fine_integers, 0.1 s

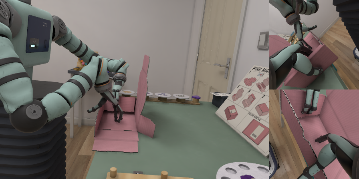R 373 -49 827, -29 -13 -95, 87 37 -32, 81, tips 13 -26 93, 17 93 102, 3 100 98. L 400 105 838, 1 -11 -99, -5 99 -11, 34, tips 13 -19 105, 18 -66 106, 4 -66 106. Base. Camera 480 -812 1117, 1 98 -21, 100 1 8
37273,-4898,82738,-16277,-24479,4014,8060,1317,-2629,9312,1714,9337,10229,308,9989,9839,40003,10498,83796,-805,31308,-1800,3411,1309,-1902,10465,1789,-6551,10558,358,-6595,10559,0,0,0

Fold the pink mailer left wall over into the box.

37009,-5038,81926,-16049,-24322,4316,8060,1259,-2410,9442,1799,8733,10394,298,9813,9898,40094,10651,83637,-805,31370,-708,2974,1309,-2302,10465,1779,-6358,10563,361,-6527,10562,-8,-2,2
